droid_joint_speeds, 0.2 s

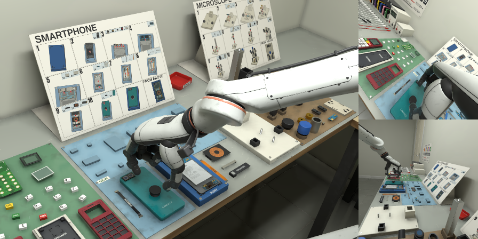R joints -63 4 112 -39 38 35, 362 495 74, 1 -1 -100, 80 60 0, 40, tips 22 25 170, 21 111 174, 9 62 106, -14 57 94, -30 56 85. Torso joints 292. Base. Camera -299 764 740, 74 -36 -57, -36 -93 11

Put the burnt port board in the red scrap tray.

[0.17, -0.15, 0.17, 0.59, -0.27, -0.79, 0.78, 0.003, 0.010, -0.020, 0.010, -0.042, -0.055, 0.000, 0.000, 0.000, 0.000, 0.000, 0.000, 0.000, 0.000, 0.000, 0.000, 0.000, 0.000, 0.00]
